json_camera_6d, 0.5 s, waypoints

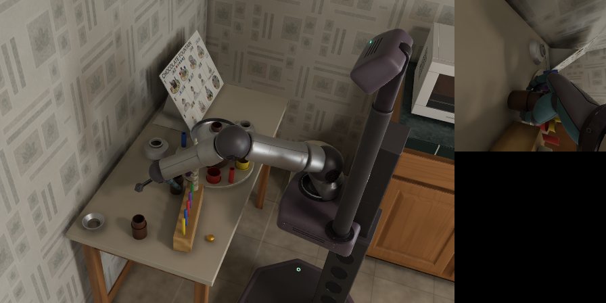R -196 113 1869, 40 54 74, -38 -64 67, 46, tips 15 15 124, 24 76 125, 6 76 125, -10 40 58, -21 40 53. Base. Camera 1398, 7 -74 -67
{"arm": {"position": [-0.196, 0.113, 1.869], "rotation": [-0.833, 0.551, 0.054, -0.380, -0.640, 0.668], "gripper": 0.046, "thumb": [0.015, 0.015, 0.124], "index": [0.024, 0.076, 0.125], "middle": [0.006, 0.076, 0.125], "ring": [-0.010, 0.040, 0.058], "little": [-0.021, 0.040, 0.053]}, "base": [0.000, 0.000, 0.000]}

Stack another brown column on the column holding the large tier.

{"arm": {"position": [-0.187, 0.057, 1.826], "rotation": [-0.833, 0.551, 0.054, -0.380, -0.640, 0.668], "gripper": 0.031, "thumb": [0.016, 0.035, 0.121], "index": [0.023, 0.064, 0.123], "middle": [0.006, 0.065, 0.122], "ring": [-0.011, 0.042, 0.056], "little": [-0.021, 0.041, 0.051]}, "base": [0.000, 0.000, 0.000]}
